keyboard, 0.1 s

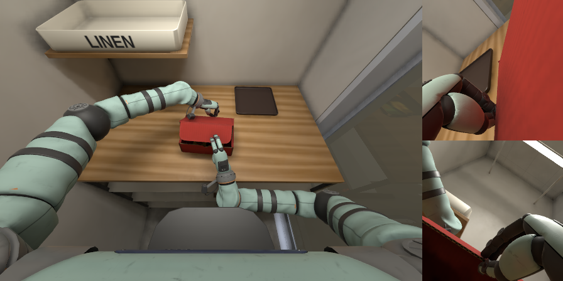R 6 428 274, -26 13 96, 1 -99 14, 5, tips 11 31 104, 18 45 103, 5 51 104. L 10 508 454, 13 99 2, -92 13 -36, 0, tips 11 -43 102, 18 -38 104, 6 -45 107. Base. Head 0 52. Camera 1389, 0 84 54, 100 0 0

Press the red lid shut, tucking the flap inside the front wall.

R> a1 f4 w1 k4 x4
